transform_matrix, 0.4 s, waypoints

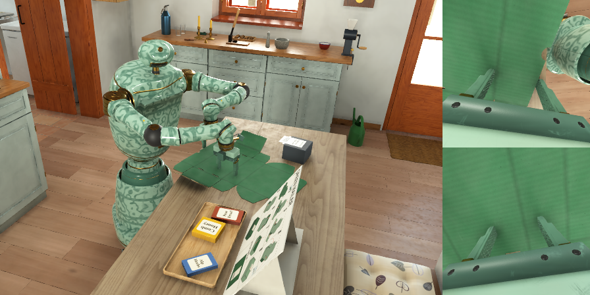R 627 -58 16, 0 13 -99, 100 0 0, 79. L 446 56 15, 5 1 -100, -100 1 -5, 81. Base. Camera 1443 -1240 893, -52 71 -47, 80 60 4
right matrix: -0.004 1.000 0.000 0.627 0.991 0.004 0.134 -0.058 0.134 0.001 -0.991 0.016; gripper: 0.079
left matrix: -0.006 -0.999 0.053 0.446 -1.000 0.007 0.011 0.056 -0.011 -0.052 -0.999 0.015; gripper: 0.081
base: 0.000 0.000 0.000

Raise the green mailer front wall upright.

right matrix: 0.000 1.000 -0.006 0.626 0.991 0.000 0.135 -0.058 0.135 -0.006 -0.991 0.002; gripper: 0.080
left matrix: -0.003 -0.998 0.058 0.453 -1.000 0.003 0.011 0.056 -0.011 -0.058 -0.998 0.014; gripper: 0.080
